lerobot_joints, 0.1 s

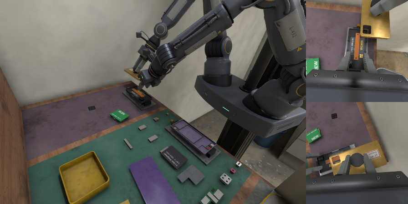R joints -11 21 -29 120 21 4 140, 493 -305 134, 56 0 -83, 0 -100 0, 32. L joints -39 58 -13 87 45 27 98, 499 -173 95, 15 -57 -81, -97 -26 0, 32. Torso joints 511. Base. Camera 736 410 423, -38 -75 -55, -91 40 9
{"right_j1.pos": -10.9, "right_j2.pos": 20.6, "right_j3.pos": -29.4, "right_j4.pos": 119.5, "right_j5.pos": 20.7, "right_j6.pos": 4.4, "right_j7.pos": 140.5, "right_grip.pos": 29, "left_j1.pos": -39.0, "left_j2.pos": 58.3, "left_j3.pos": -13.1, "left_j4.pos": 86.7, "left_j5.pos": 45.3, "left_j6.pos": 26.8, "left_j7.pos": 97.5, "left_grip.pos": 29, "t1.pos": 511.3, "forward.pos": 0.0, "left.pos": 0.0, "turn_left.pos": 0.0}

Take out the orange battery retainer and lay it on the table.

{"right_j1.pos": -6.2, "right_j2.pos": 18.7, "right_j3.pos": -27.5, "right_j4.pos": 118.4, "right_j5.pos": 20.1, "right_j6.pos": 6.7, "right_j7.pos": 137.8, "right_grip.pos": 0, "left_j1.pos": -39.8, "left_j2.pos": 61.7, "left_j3.pos": -13.0, "left_j4.pos": 83.1, "left_j5.pos": 45.7, "left_j6.pos": 26.4, "left_j7.pos": 98.7, "left_grip.pos": 29, "t1.pos": 511.3, "forward.pos": 0.0, "left.pos": 0.0, "turn_left.pos": 0.0}
